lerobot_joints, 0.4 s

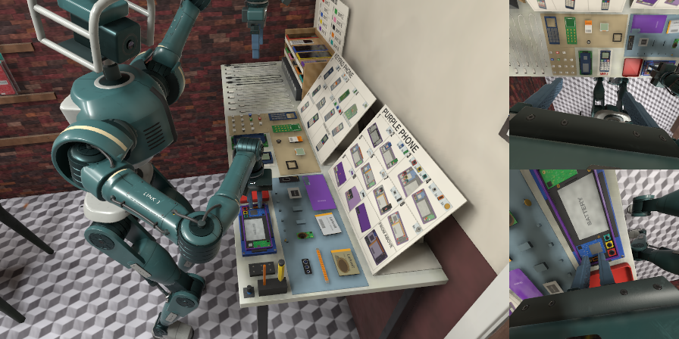R joints 76 29 -85 110 -105 92 -14, 402 -68 41, 5 0 -100, -99 -9 -5, 16. L joints 155 45 -123 93 -47 106 -139, 382 263 401, 0 0 -100, 0 -100 0, 110. Torso joints 385. Base. Camera 488 -760 776, -9 75 -65, 99 11 -2
{"right_j1.pos": 75.9, "right_j2.pos": 28.7, "right_j3.pos": -85.2, "right_j4.pos": 110.4, "right_j5.pos": -105.4, "right_j6.pos": 92.0, "right_j7.pos": -14.4, "right_grip.pos": 15, "left_j1.pos": 155.0, "left_j2.pos": 45.4, "left_j3.pos": -122.5, "left_j4.pos": 92.9, "left_j5.pos": -47.2, "left_j6.pos": 106.5, "left_j7.pos": -139.1, "left_grip.pos": 100, "t1.pos": 385.3, "forward.pos": 0.0, "left.pos": 0.0, "turn_left.pos": 0.0}

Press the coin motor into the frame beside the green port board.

{"right_j1.pos": 74.5, "right_j2.pos": 32.8, "right_j3.pos": -84.9, "right_j4.pos": 116.6, "right_j5.pos": -118.7, "right_j6.pos": 92.2, "right_j7.pos": 14.2, "right_grip.pos": 15, "left_j1.pos": 154.9, "left_j2.pos": 45.4, "left_j3.pos": -122.5, "left_j4.pos": 92.9, "left_j5.pos": -47.2, "left_j6.pos": 106.4, "left_j7.pos": -139.1, "left_grip.pos": 100, "t1.pos": 385.4, "forward.pos": 0.1, "left.pos": 0.0, "turn_left.pos": 0.0}
